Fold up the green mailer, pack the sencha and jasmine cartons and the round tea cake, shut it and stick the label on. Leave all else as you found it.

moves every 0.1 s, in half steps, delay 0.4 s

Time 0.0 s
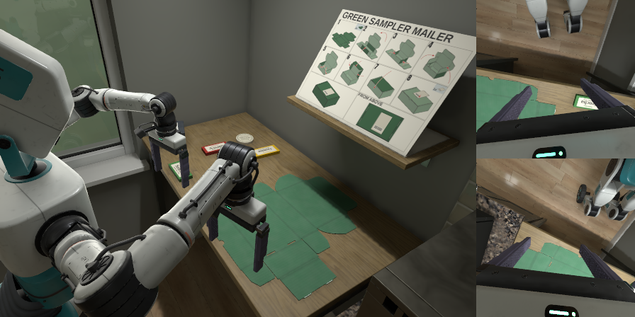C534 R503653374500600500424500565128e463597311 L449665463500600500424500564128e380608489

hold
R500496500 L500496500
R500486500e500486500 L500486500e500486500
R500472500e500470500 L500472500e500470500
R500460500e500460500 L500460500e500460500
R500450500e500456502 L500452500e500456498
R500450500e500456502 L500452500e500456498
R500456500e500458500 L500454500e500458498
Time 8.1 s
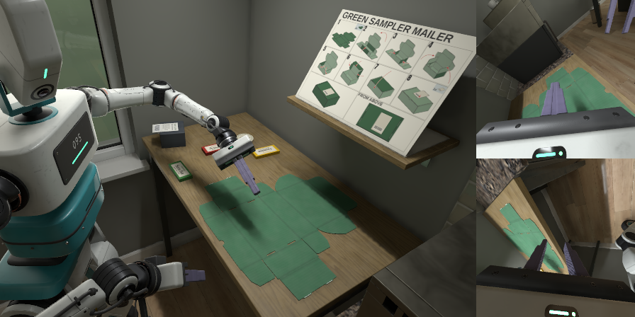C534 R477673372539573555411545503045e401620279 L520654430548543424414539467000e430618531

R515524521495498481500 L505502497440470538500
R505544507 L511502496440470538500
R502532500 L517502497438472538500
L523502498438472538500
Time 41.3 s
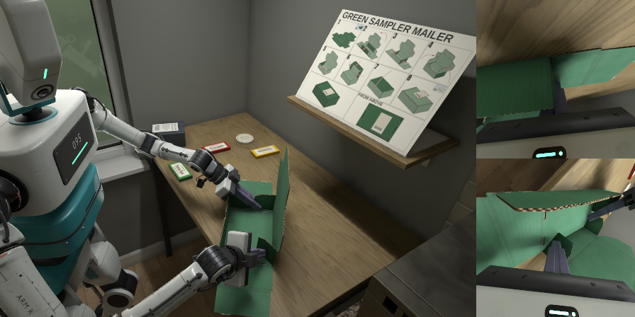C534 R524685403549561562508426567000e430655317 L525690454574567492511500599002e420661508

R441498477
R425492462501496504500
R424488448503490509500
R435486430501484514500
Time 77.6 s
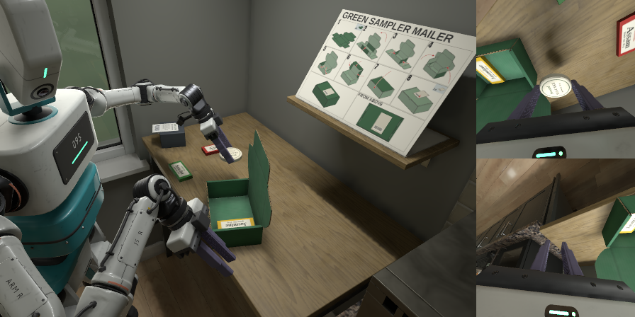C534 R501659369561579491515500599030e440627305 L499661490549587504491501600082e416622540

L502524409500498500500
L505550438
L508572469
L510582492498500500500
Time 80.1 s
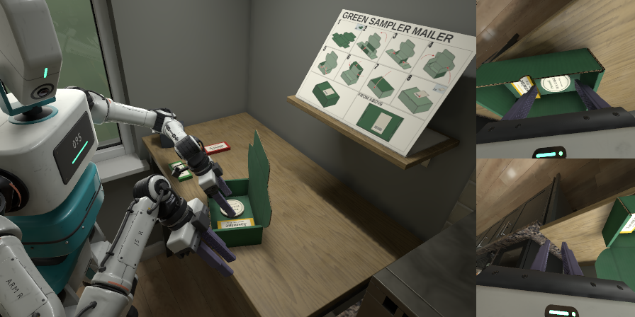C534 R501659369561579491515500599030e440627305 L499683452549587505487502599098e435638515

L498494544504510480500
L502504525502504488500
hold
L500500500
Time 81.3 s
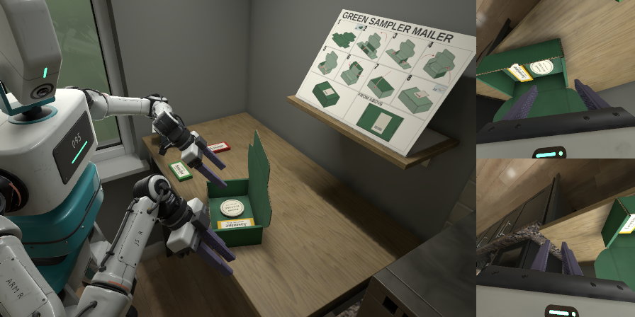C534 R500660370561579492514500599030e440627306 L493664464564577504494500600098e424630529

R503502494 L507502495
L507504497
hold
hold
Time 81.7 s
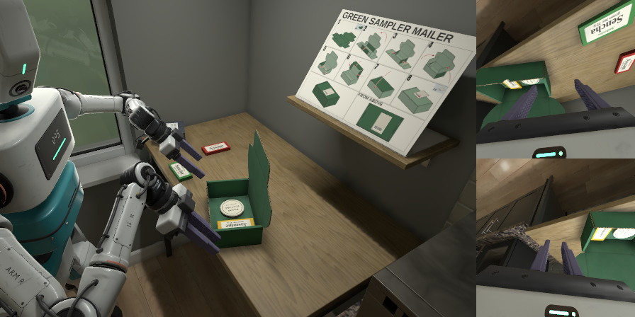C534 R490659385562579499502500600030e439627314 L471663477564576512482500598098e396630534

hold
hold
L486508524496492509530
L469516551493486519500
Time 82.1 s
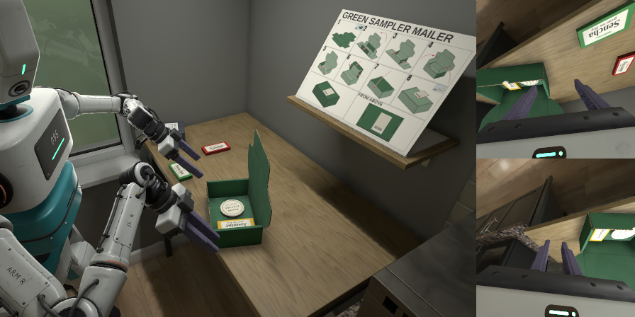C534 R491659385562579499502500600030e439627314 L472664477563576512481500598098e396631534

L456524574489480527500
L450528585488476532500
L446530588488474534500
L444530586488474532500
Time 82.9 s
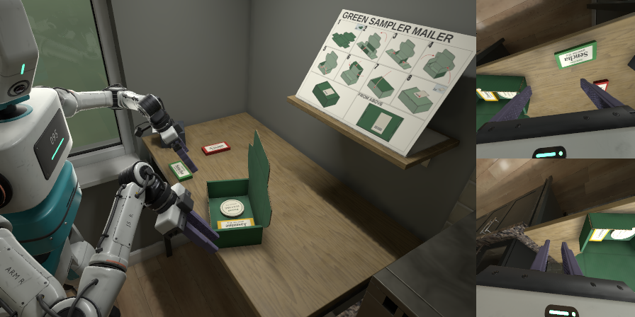C534 R490659385562579499502500600030e439627314 L460670497539591514462502593128e384626542

L490526486
L497508495
hold
hold
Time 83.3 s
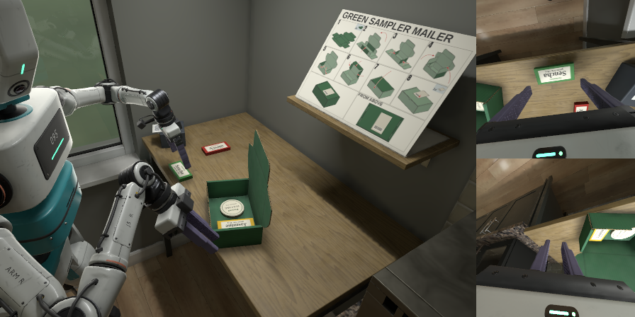C534 R490659385562579499502500600030e439627314 L449678509520597511449501586128e376624545

L502522502e498498502
L502544502
L502548502
L500542502
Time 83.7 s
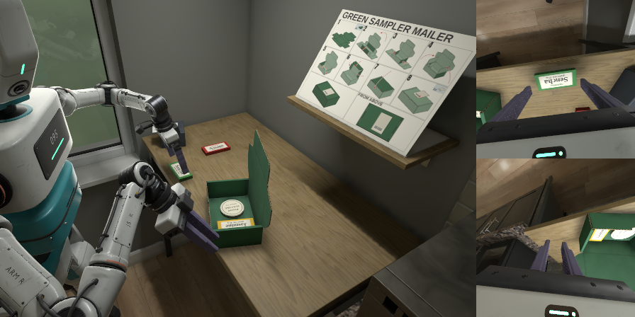C534 R490659385562579499502500600030e439627314 L448681507519597512449500586128e376625545

L500526502
hold
hold
L500500500500500500485
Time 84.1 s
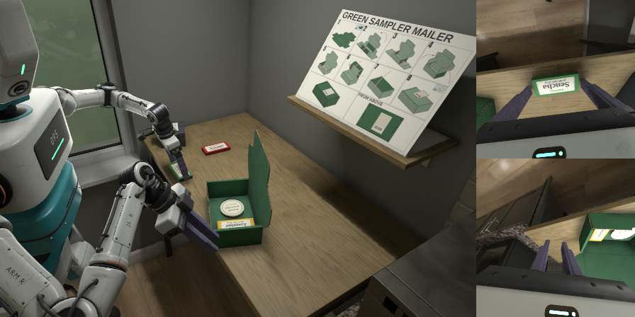C534 R490659385562579499502500600030e439627314 L448690507519597512449500586128e375626545

hold
hold
hold
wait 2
L500496500
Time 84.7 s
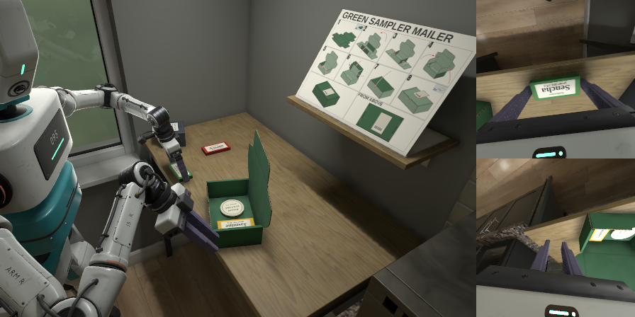C534 R490659385562579499502500600030e439627314 L448692508519597512449500586128e375627545

L500480500
L500462500
L500460500
L500466500
L502480500
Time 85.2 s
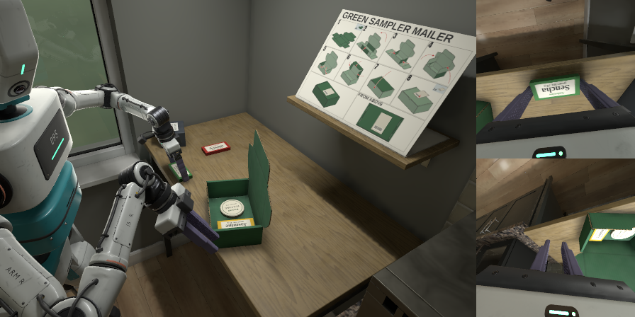C534 R490659385562579499502500600030e439627314 L448692508519597512449500586118e375627545

hold
hold
hold
L516474480
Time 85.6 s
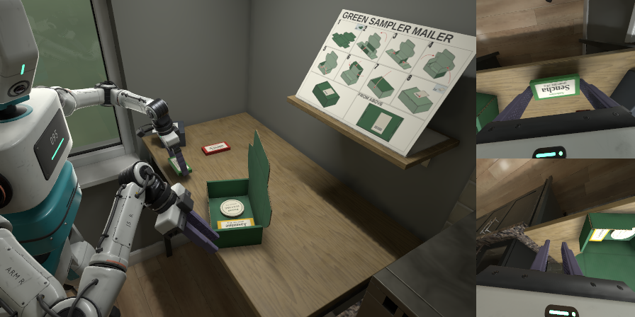C534 R490659385562579499502500600030e439627314 L448684508519597512449500586118e375625545

L535448462500502500500
L556440449500510500500
L571442444500518500500
L578448441500524500500
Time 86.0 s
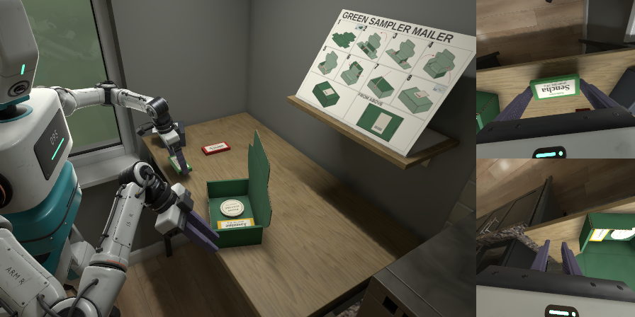C534 R490659385562579499502500600030e439627314 L448683507519597512449500586118e376625545

L581456435500528500500
L576468426500524498500e579480447
L570480417500518498500e573468446
L563488410498514498500e568474439
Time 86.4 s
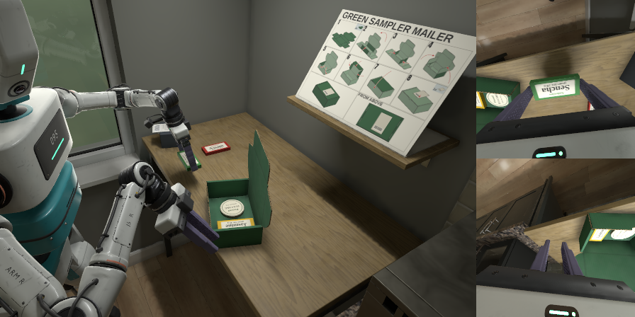C534 R490659385562579499502500600030e439627314 L462670496520598509458500591118e392626538

L558494405498512498500e563486430
L556498402500510498500e558490423
L556498400500510498500
L554498400498510498500
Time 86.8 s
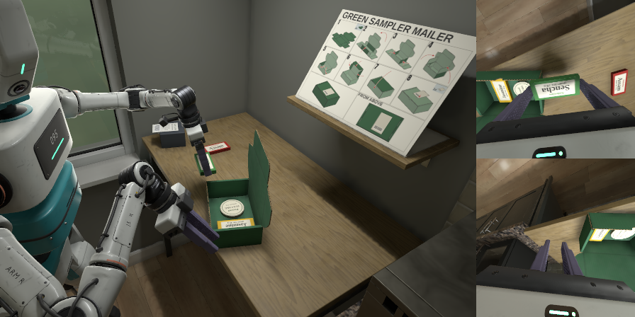C534 R490659385562579499502500600030e439627314 L478664479520598506473499596118e410622526

L553504406498508498500
L548526423498506498500
L541550442498506498500
L530572471
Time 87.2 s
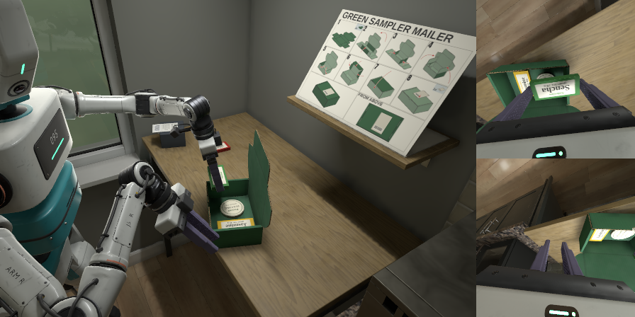C534 R490659385562579499502500600030e439627314 L490663457521598505481499598118e424618508

L518582493
L510570502
L506552501
L502540500
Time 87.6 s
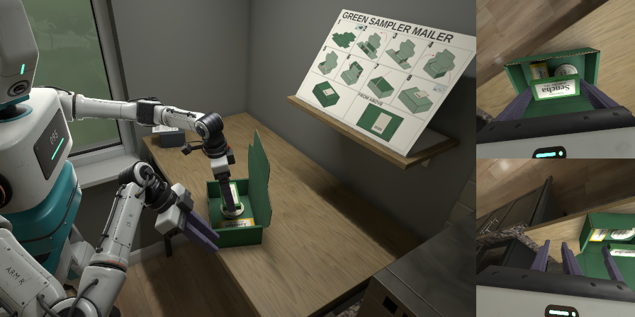C534 R490659385562579499502500600030e439627314 L500670441521598503486500599118e431618490

L502532502500500500510
L502518502
hold
hold
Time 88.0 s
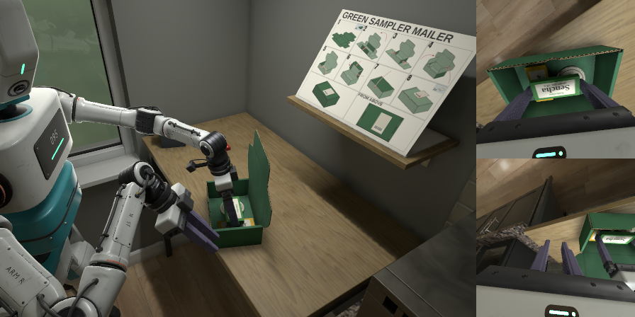C534 R490659385562579499502500600030e439627314 L502684441522598503486500599118e430625488

hold
hold
R509490508498486498530 L492466499
R518480515495472495500 L484430497
R527468521491458492500 L474410497
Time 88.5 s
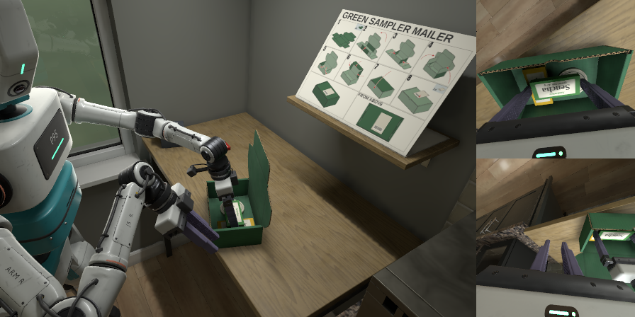C534 R490659385562579499502500600030e439627314 L502687441522598503486500599128e429627487

R534462526490448490500 L469406503500504498460
R539456533488438490500 L475410526497514491460
R540452536486432489500 L485420552493526484460
R540450538486430487500 L495434572489536482500
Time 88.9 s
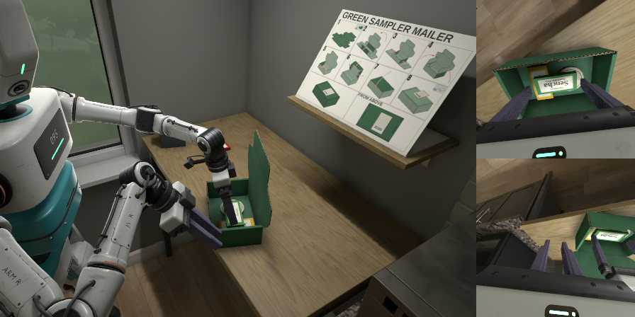C534 R493656388563577506487503599030e439626313 L499677441522597503486500599128e430624489

R538450537488428488500 L501442584490540478500e447494606
R541456534488428488500 L503446586490542476460
R542464528486430485500 L503444586488542476460
R547480521486430485500 L503444586488544476460
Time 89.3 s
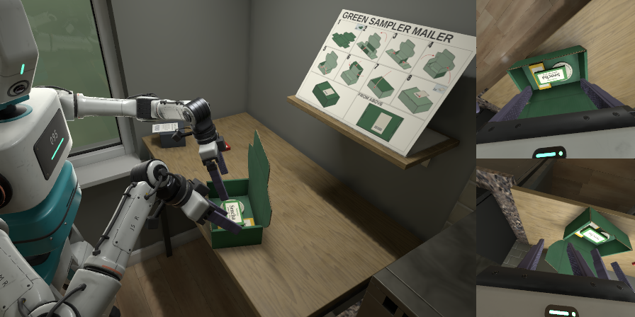C534 R502646395560574529443515581060e437620308 L495658449531595495501505600122e427619501

R555496512486432487500 L508442583488544474460
R552506505488440488500 L527438566487548471460
R544508502490448490500 L547436545485554469465
R533506500491462492500 L557444522487550469500
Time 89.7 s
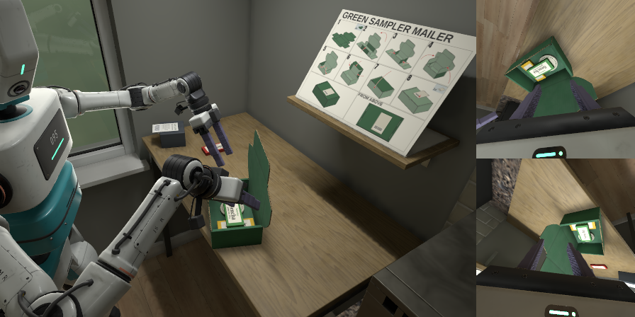C534 R511638402545573551412527539060e439616310 L496646467543587475534510594065e414619523

R520504500495474493500 L560452507491542472500
R511502498 L547464498494530479500
R504500499498498498500 L533476498494520487500
L516488499497510493500
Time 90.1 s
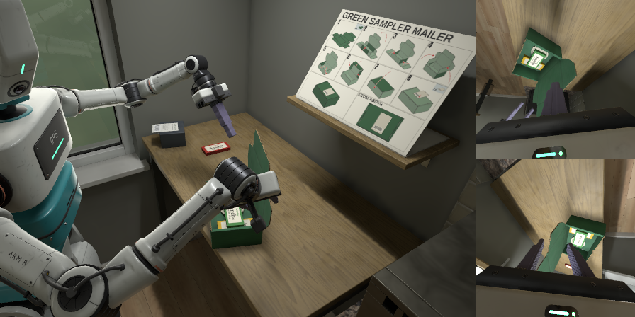C534 R521638403525576560406535496060e446614320 L503632480547572449568508573000e406619531

hold
hold
hold
hold
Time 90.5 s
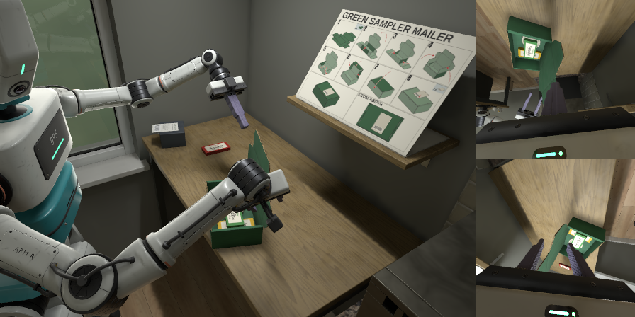C534 R523639403522576561408537487060e448613325 L512625480543563435583502556000e414615523

hold
R505522515500500500485
R513542531
R515548539e509510528
R512542535
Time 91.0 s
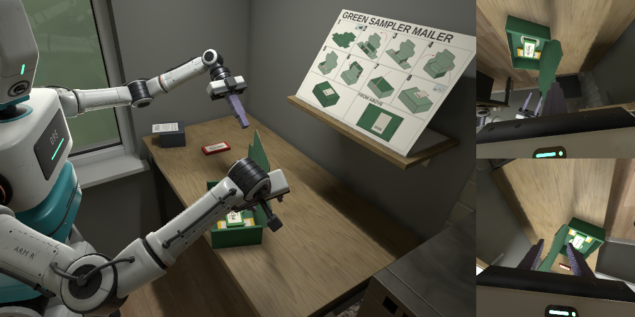C534 R523639403523576561408538487060e448613325 L512625480543563435583501556000e415615523

R496528522499500504460
R482516507499500508460 L500500500
R476508498499500508476
R474506495499500508500 L501500494
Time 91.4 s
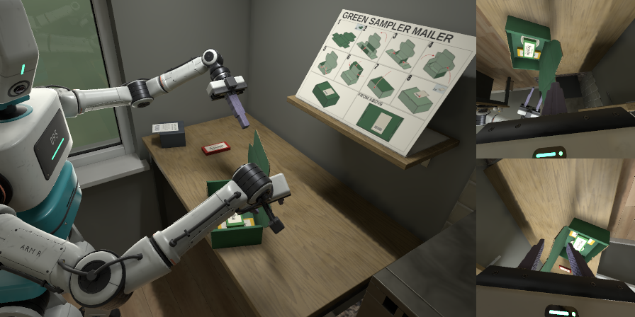C534 R525646408522576561408537487048e449615329 L512625480543563435582501557000e415615523

R470504497499500508500 L504500466
R474502497501500508500 L503502436
R484502497 L501502417
L493500415
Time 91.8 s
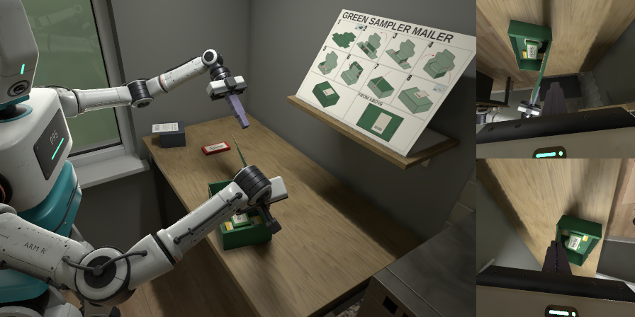C534 R523650411519577560407533487002e449616330 L512625480544563435582501557000e415615523

R500500500500500500500 L469502434e490514508
L447508456
L439524479
L443542490500502500500
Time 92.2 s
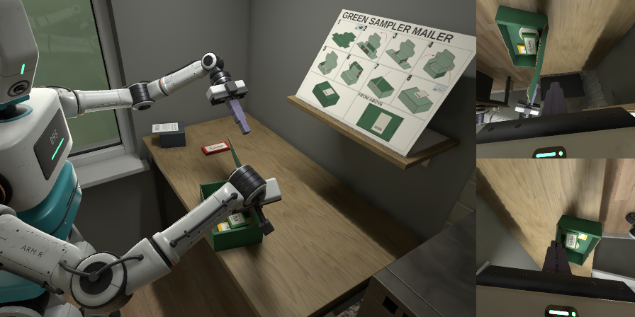C534 R518651410515579560405528487002e449617328 L512625468544563436582501557000e417617520

R500500500 L458560495
L472582497
L493590503
L511576508
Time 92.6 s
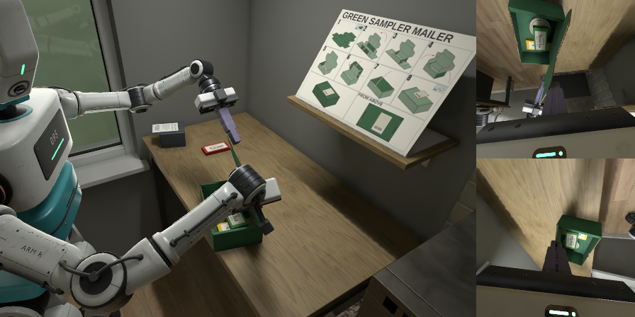C534 R518651410515579559405528487002e449617328 L503628458544563436582500557000e412622524

L509558506
L501540506
L496496522
L488460543504498503520
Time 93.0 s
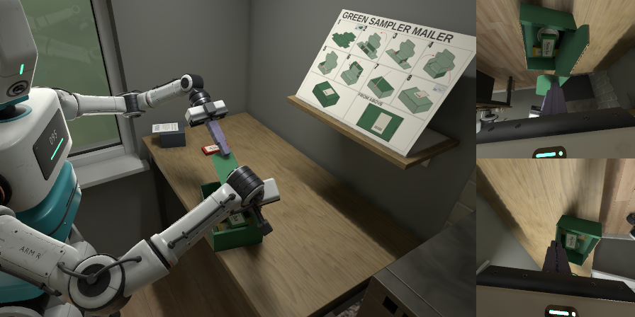C534 R517651410516579560405529487002e448617328 L497638456545561435583500556000e405630528

L493448572
L503454588502502500540
L513470586507508497540
L519488575513516494534
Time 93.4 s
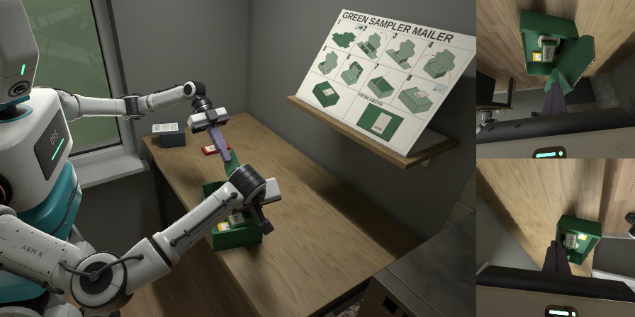C534 R518650410515580559405527487002e449616329 L497643458543562435583501556000e404631528

L522508549524528490500
L522522526533536486500
L522528514535536486500
L520526514531532487500
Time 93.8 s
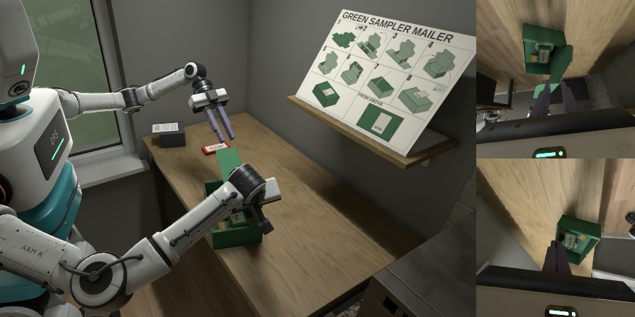C534 R518650410515579559405528487002e449617328 L497633475543564436584498554038e403625532

L514518513524526488500
L511512508518518491500
L506508503
hold
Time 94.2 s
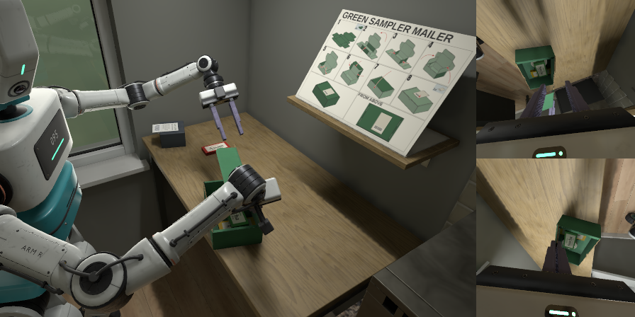C534 R518651410515579559405528487002e449617328 L502637483534573441594481530050e411618526

L500500502
L502498500500500500500
hold
L500500500
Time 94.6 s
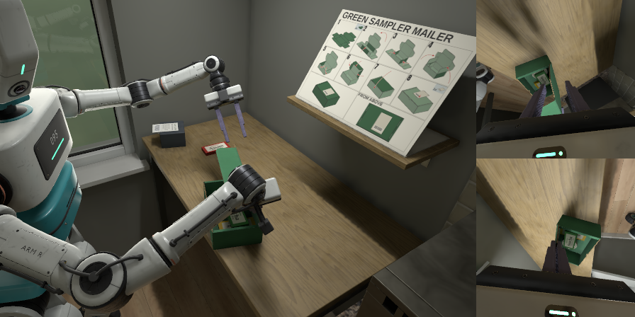C534 R518651410515579559405528487002e449617328 L504640484530579446595473513050e415616523

hold
hold
L505524485500496502479
L510546469499494504500e499518496
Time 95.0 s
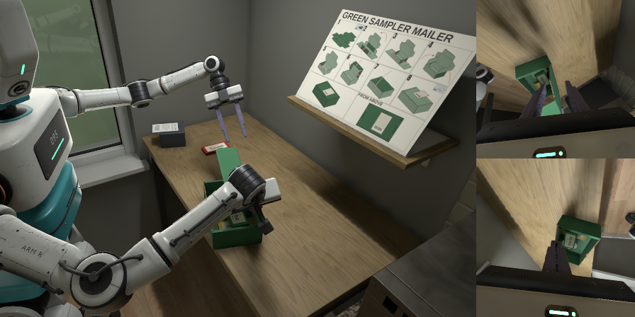C534 R518651410515579559405528487002e449617328 L504640485530579446595473513050e415615523

L510550465499492504500
L507540471499492504500
L503524482500496502460
hold
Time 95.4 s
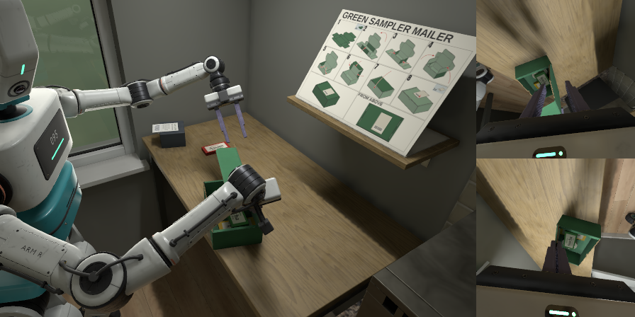C534 R518651410515579559405528487002e449617328 L505642484530579446595473514050e415617523

hold
R500502502502500498500 L500502502500498502500
R500502502504510501500 L498502500496488501500
R499502504508522503500 L496502497493474503500
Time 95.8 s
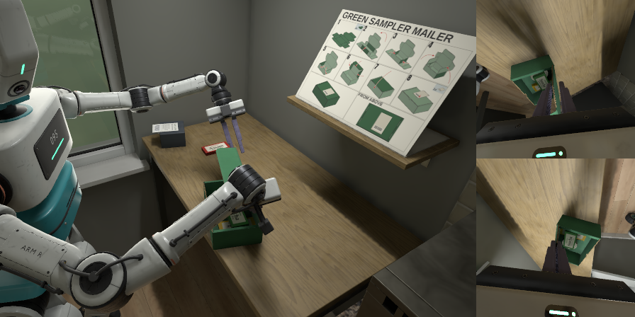C534 R518651410515579559405528487002e449617328 L506650477531580448595476519009e415620521

R499502506511536508500 L494502497491462505500
R501502508514546511500 L495502495489454504500
R500502510512550510500 L495502493487448504500
R498500510512552510500 L495500493487446506500
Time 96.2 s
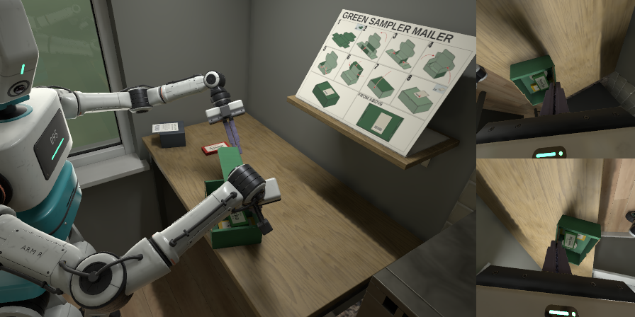C534 R518650410516579559404526491002e448617328 L506650477534579448594475523002e413621523

R496500509510552510500e493498484 L497500491488446508500
R496500509510552510500 L500500490488448508500
R496500511508552510500 L500500490488448508500
R498500512506552509500 L500500488490446508500
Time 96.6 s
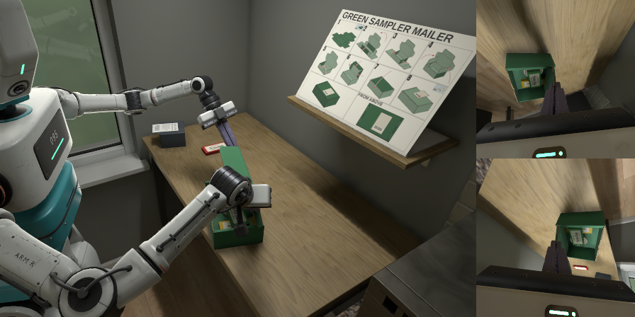C534 R517651411530576558405519524002e446619322 L505651477549575456581480555002e405626529

R498500512506552509500 L502500488490446508500
R498500512505552507500 L502500488490448508500
R496500511506552503500 L502500488491448506500
R496502511506552501500 L500500486493446505500
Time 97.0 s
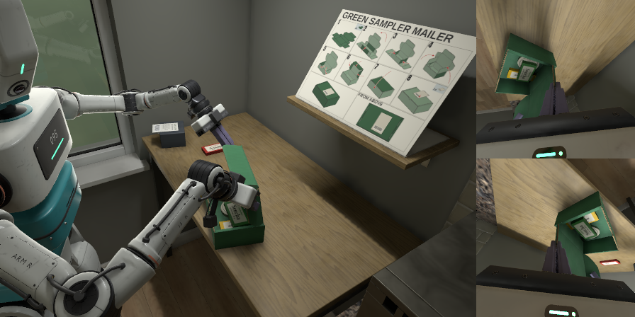C534 R517651413546575547421510561002e445619321 L504651475561574472553489584002e403628530

R494502511507554497500 L499500486494446501500
R492504511507550493500 L496504487492448497500
R485512505508538479500e502518525 L486510487495460485500
R474518497510524465500e491532492 L475514490499474471500e489530496
